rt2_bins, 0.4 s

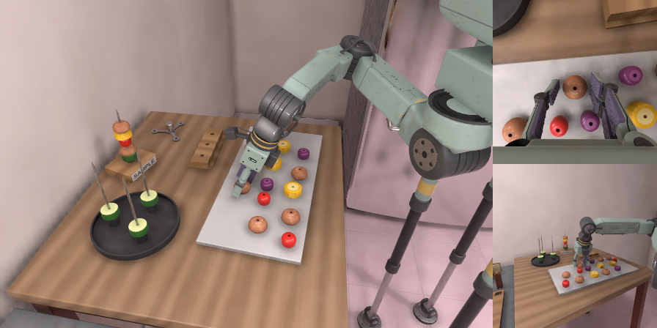R 633 -151 37, 32 -19 -93, -51 -86 0, 53. Base. Camera 730 498 613, -13 -77 -62, -98 18 -2

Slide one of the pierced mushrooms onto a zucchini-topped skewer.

0 128 128 128 128 128 128 172 128 128 128
